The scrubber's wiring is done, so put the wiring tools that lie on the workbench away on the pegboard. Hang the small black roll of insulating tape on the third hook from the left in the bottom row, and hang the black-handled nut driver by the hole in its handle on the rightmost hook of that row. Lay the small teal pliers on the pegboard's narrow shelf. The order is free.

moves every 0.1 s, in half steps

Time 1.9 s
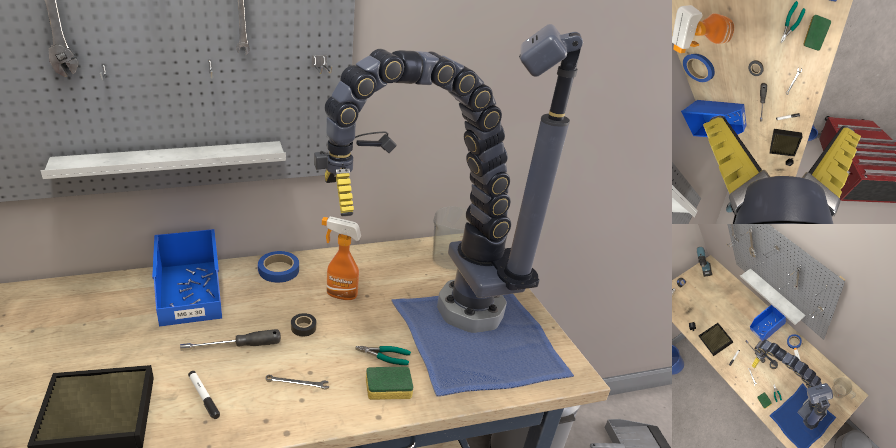C533 R503639488499600500523500403088e546584510

hold
R504512500500502500500
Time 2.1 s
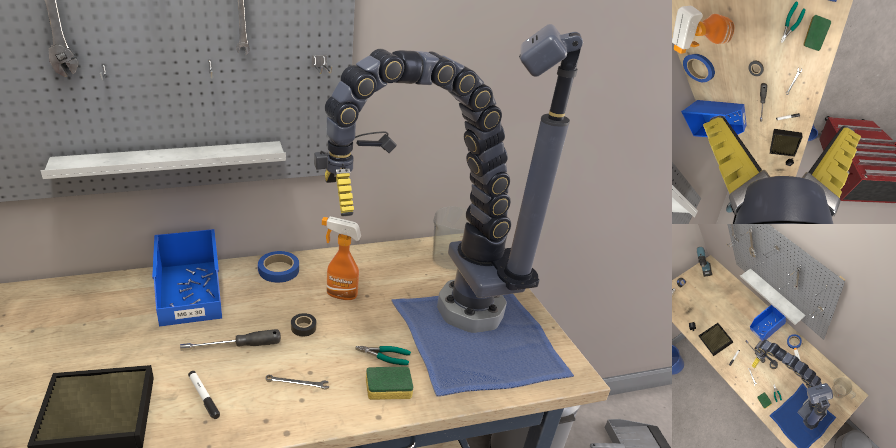C533 R503640488499600500523500403088e546584510

R513532501501506498495
R523558501503510499500
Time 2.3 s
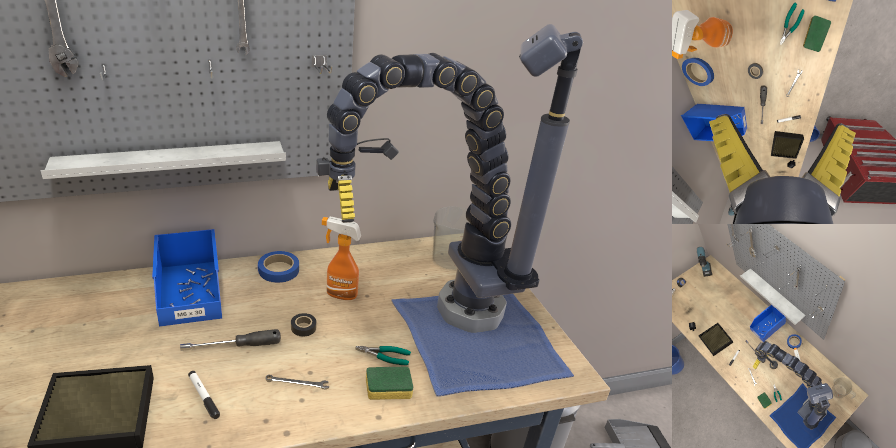C533 R505644488500600501520501402084e547584510

R533582502503514497495
R538594502503518497500
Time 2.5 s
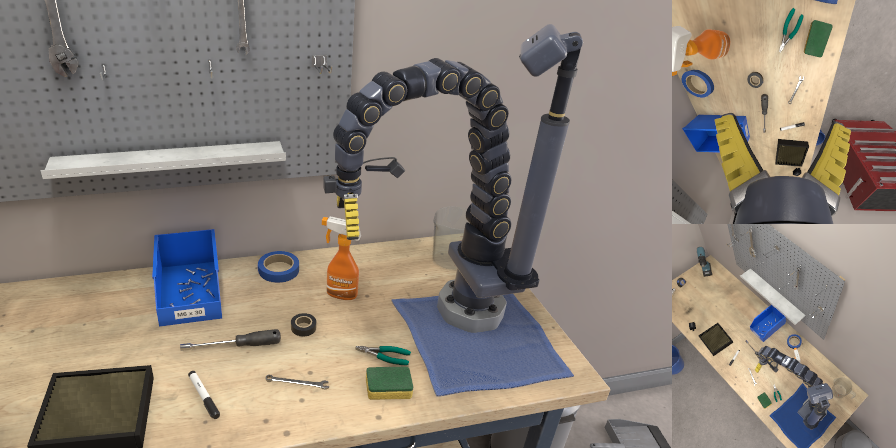C533 R509654489501600502515502401079e548586509

R542600503503520497495
R542602503503520497500
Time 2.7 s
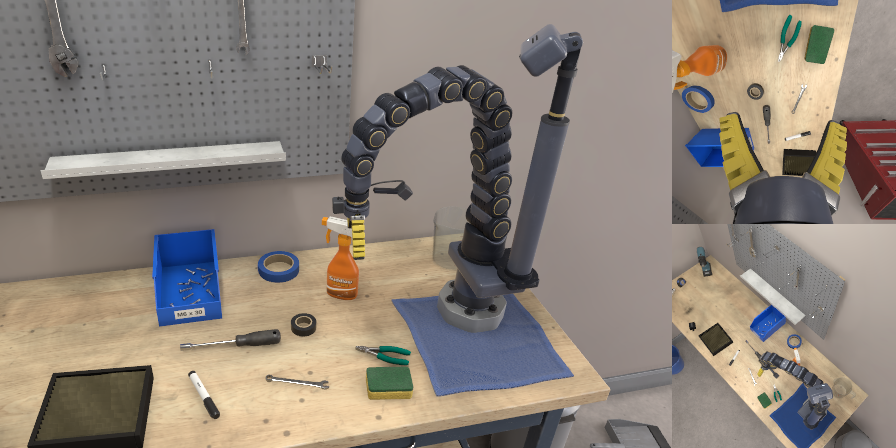C533 R513666489502600503507503400075e549590507

R542604502503518497495
R542604502503518497500
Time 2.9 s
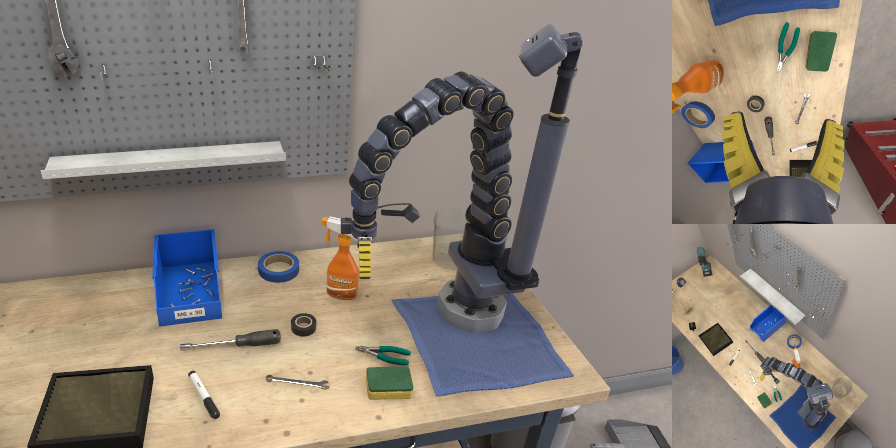C533 R518678489504600504500504400072e549594504

R543604504504520495494
R543606504504520495500
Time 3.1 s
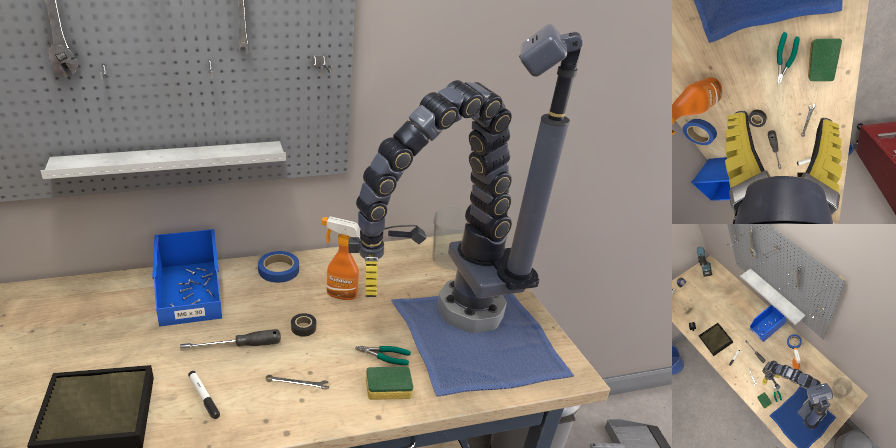C533 R523689489506600505493506400067e547600500

R542606502505520498495
R542602503505518498500
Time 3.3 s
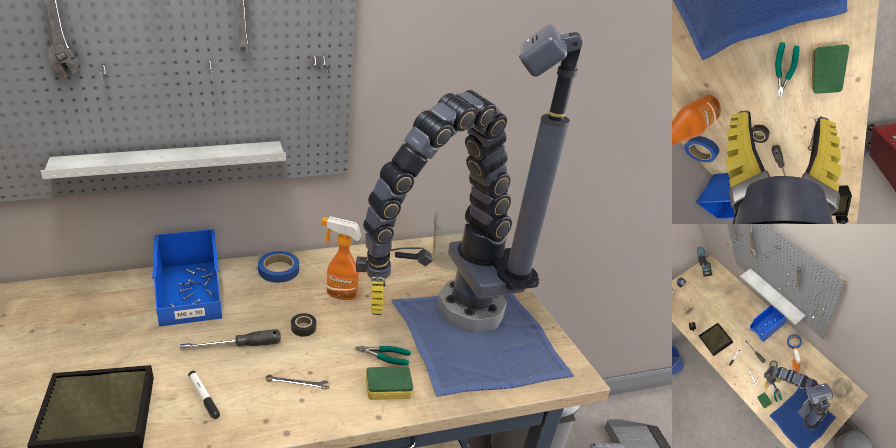C533 R527701489508599507485508401063e545607496

R539600505503516497500
R533594504501512498500
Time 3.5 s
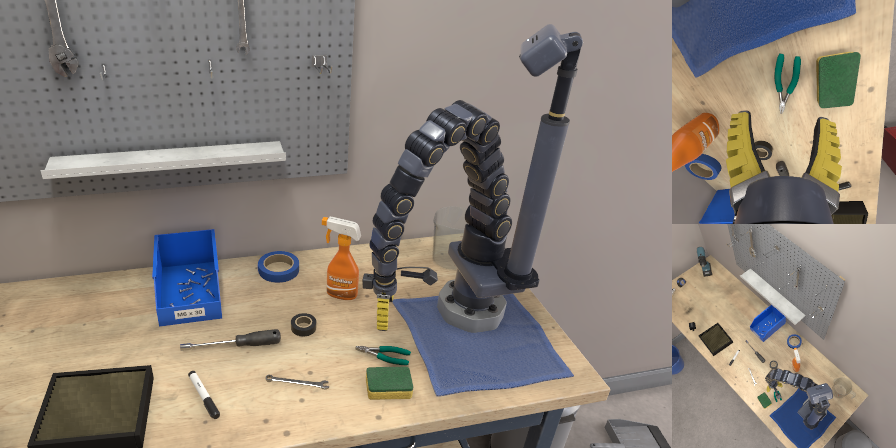C533 R531713490509599507480509402063e542615492

R524584505499508502500
R515568506
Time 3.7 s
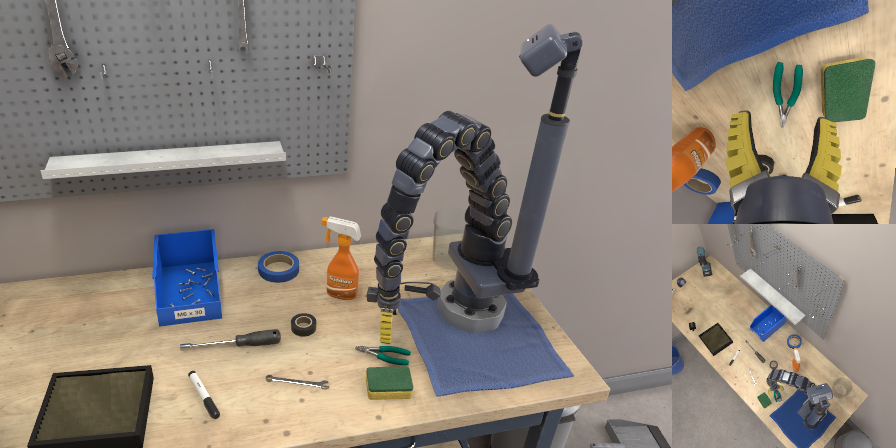C533 R534722490509599507477509403063e538622490

R505546504497500501500
R501526503
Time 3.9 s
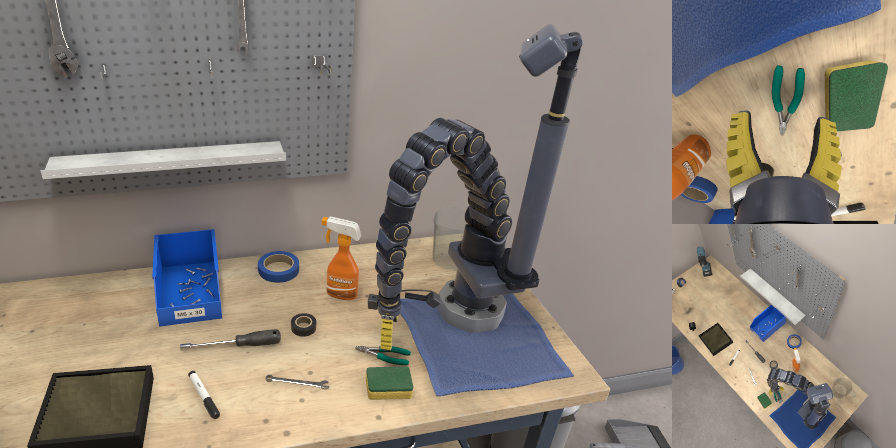C533 R534726491509599506477508403063e535627489

R502510501
hold
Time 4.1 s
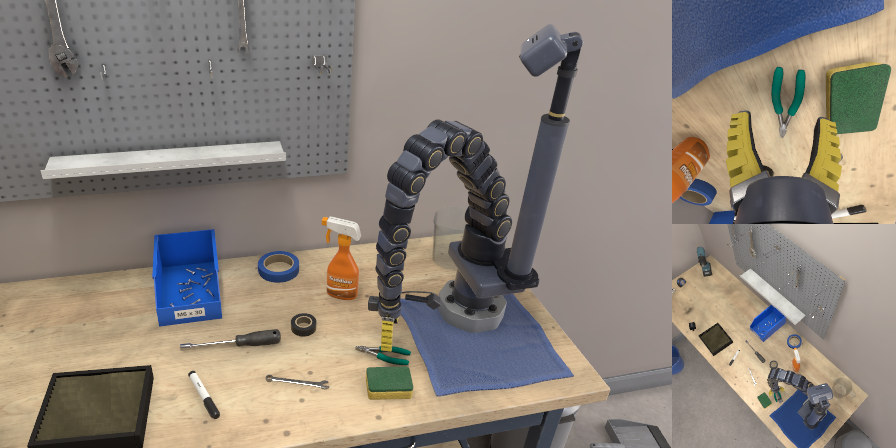C533 R534727491508599506477508403063e535629489

hold
hold
R503520499499500504500
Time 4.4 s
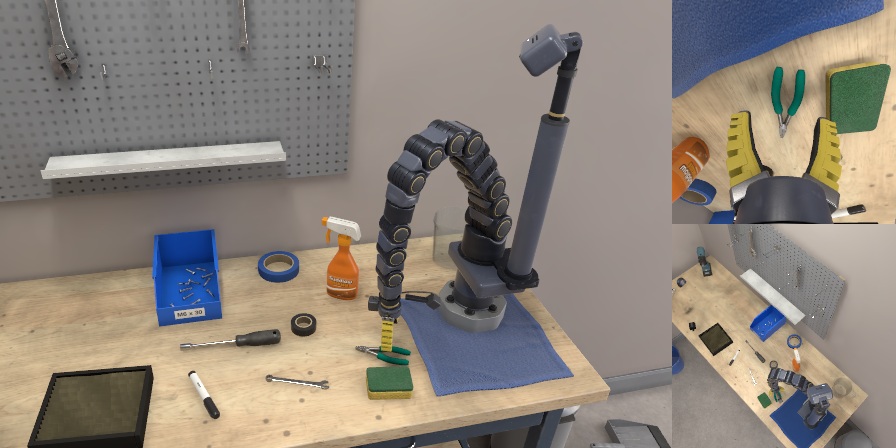C533 R534727491508600505477507403063e535629489

R505542498498500506500
R506554500496498505500
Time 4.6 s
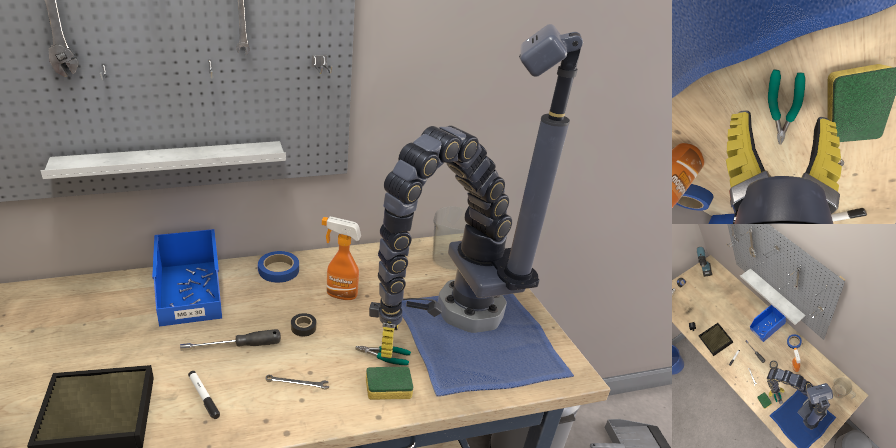C533 R534733490505600505477506403063e533633488

R504556501496498505500
R504544501496500505500
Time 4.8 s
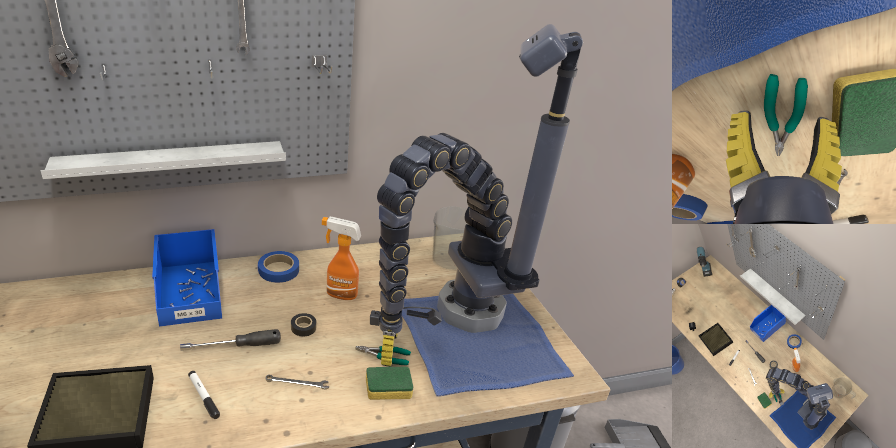C533 R535739491504600503478504403063e530639488

R504530501
R502514501
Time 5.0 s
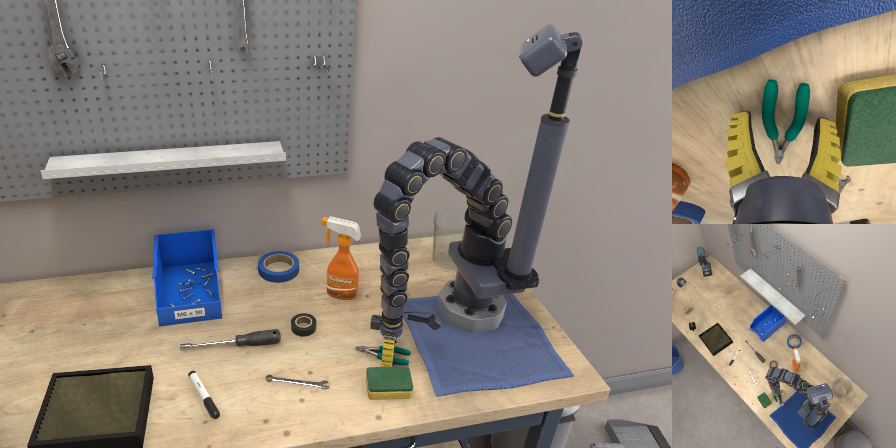C533 R535742491503600502478503403063e529643488

hold
hold
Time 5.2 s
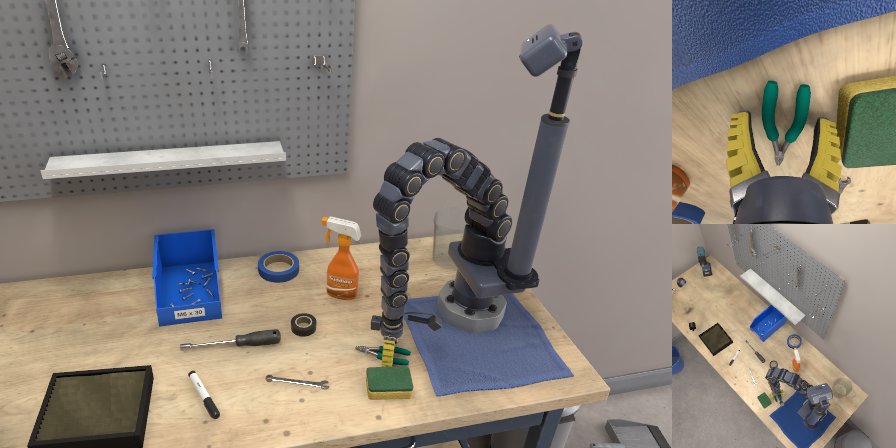C533 R535742491503600502478503403063e529643488

R500500500500500500460
R500500500500500500460
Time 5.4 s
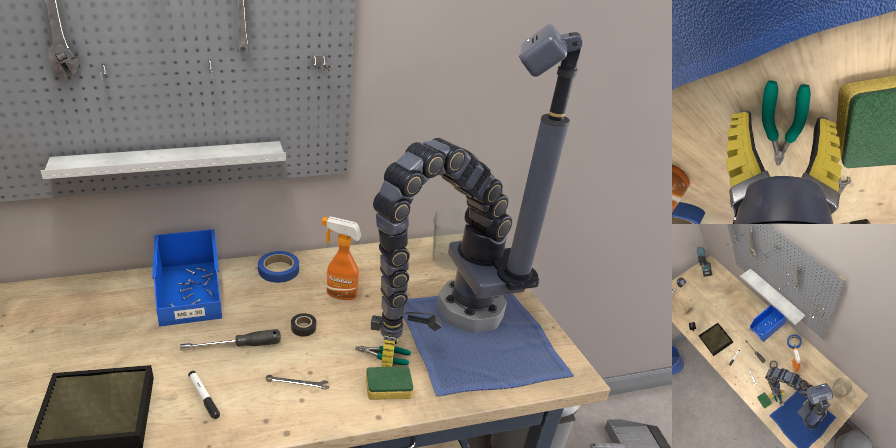C533 R535742491503600502478503403058e529643488

R500500500500500500460
R501500503500500500460
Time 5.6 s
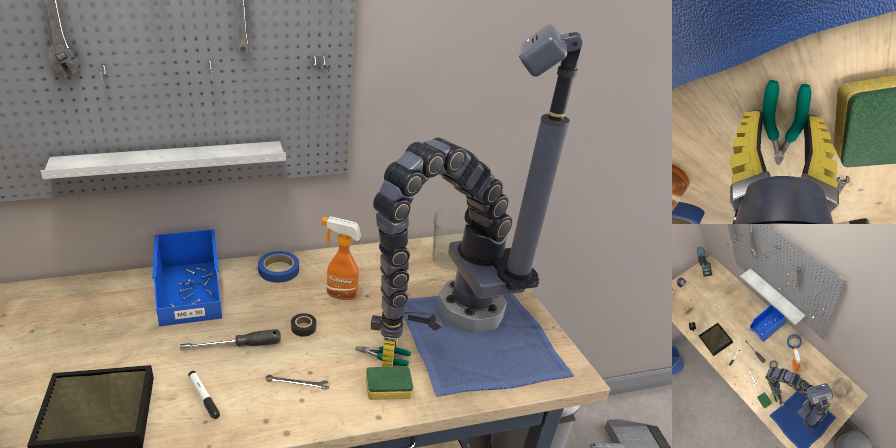C533 R535742491503600502478502403046e529643488

R501502503500500500490
R500502500500500500490
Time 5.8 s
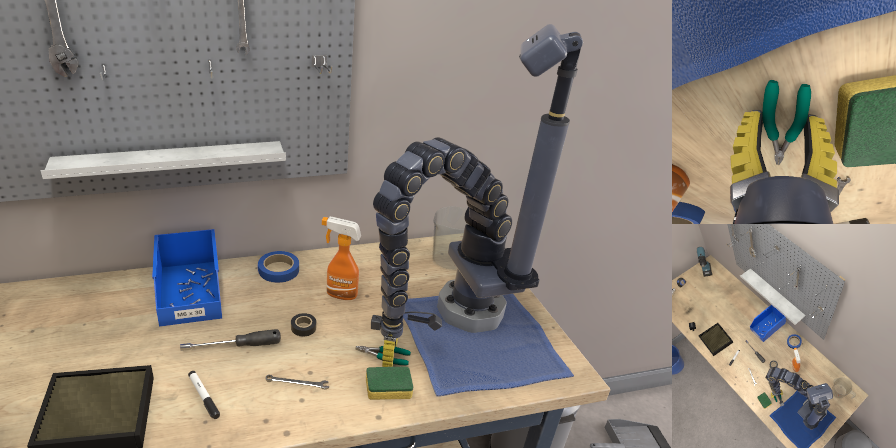C533 R535742491502600502478502403046e529643488

R500502500500500500490
hold
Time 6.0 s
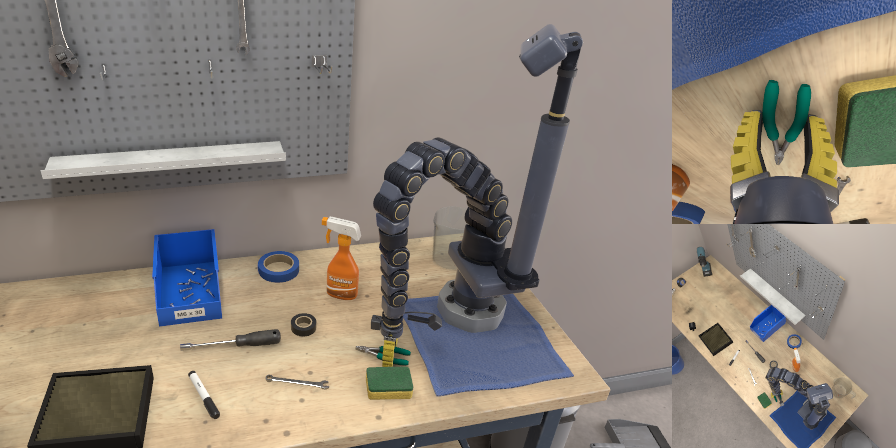C533 R535742491502600502478502403046e529643488

hold
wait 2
R498478499501500498500
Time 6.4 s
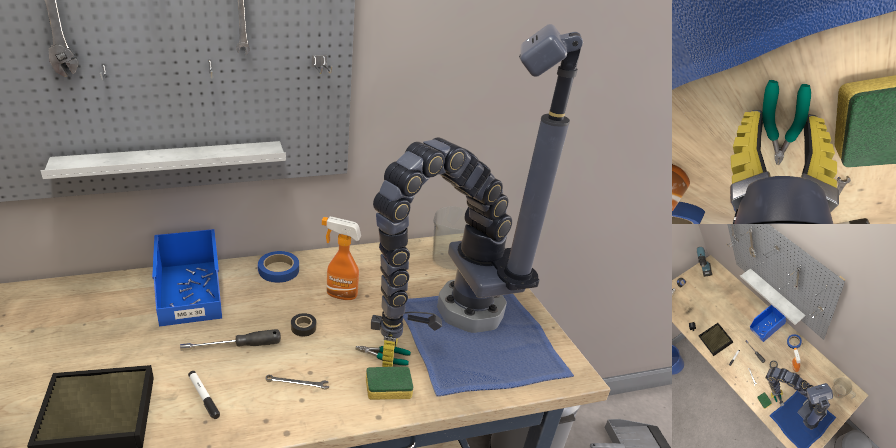C533 R535742491502600502478502403046e529643488

R494450498504500495500
R488418497507500494500
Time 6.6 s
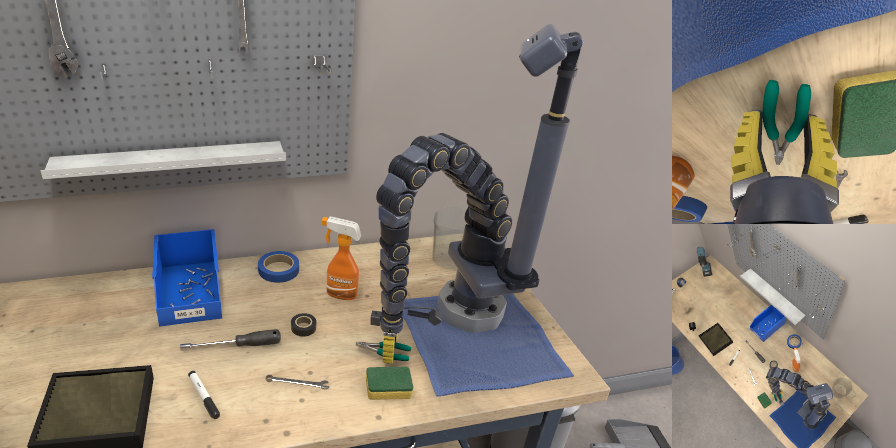C533 R535736491504600503478504403046e531638488

R484400502507500492500
R466394515506496496500
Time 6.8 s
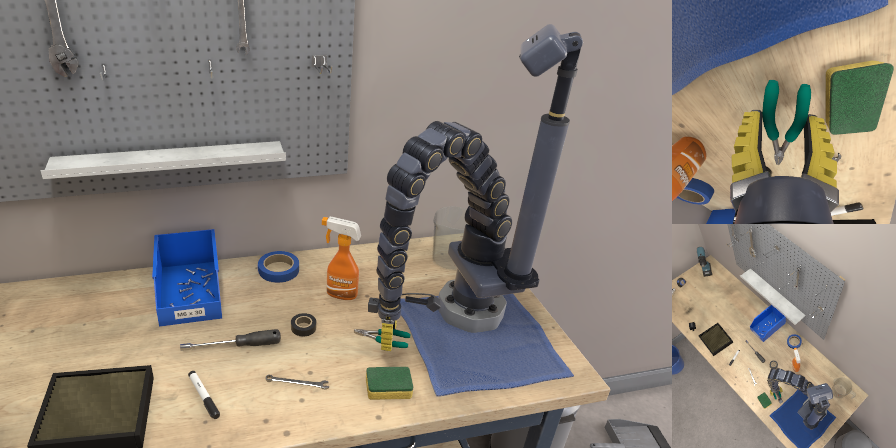C533 R533725491507600506478507403045e536627489

R445400530506490502500
R432410542505486509500
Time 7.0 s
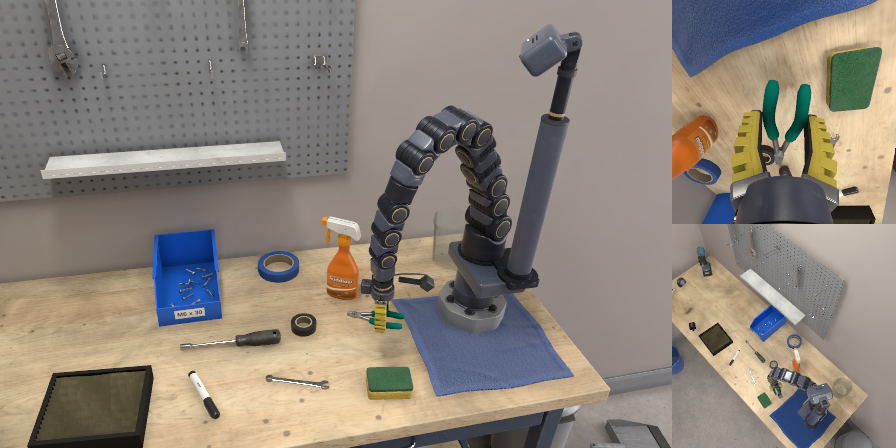C533 R527714494506600508482509402045e539617494

R426418551505486510500
R421422553504486512500
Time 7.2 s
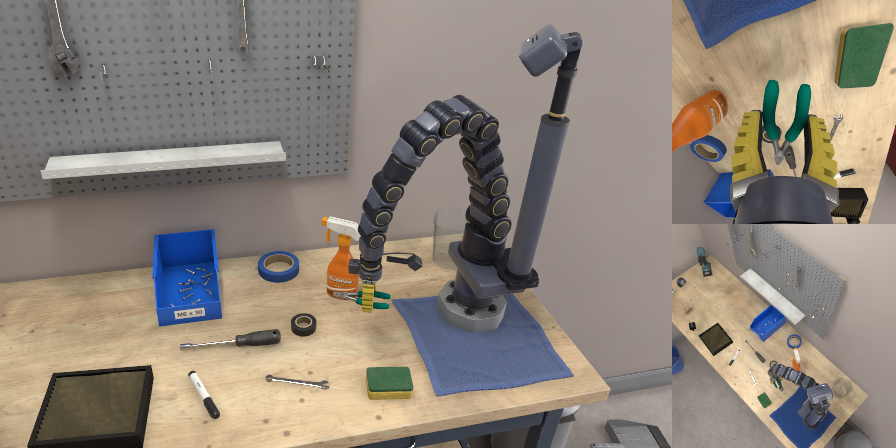C533 R519704500502600510487510401045e540611499

R421422555504484512500
R422422556504484512500
